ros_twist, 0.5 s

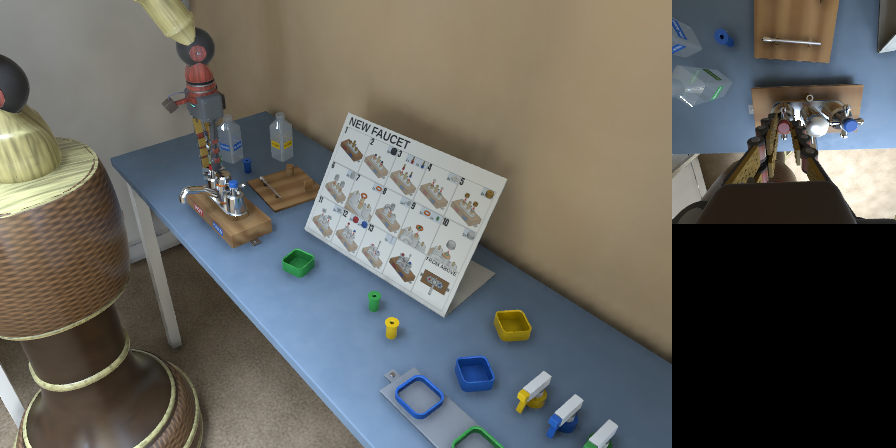R 412 -137 143, 0 0 -100, -3 -100 0, 18. Base. Camera -114 -1239 809, 52 62 -59, 77 -64 0

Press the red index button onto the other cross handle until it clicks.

twist: {linear: {x: -0.001, y: 0.000, z: 0.006}, angular: {x: 0.00, y: 0.00, z: 0.00}}
gripper: {position: 0.009}
cmd_vel: {linear: {x: 0.000, y: 0.000}, angular: {z: 0.000}}
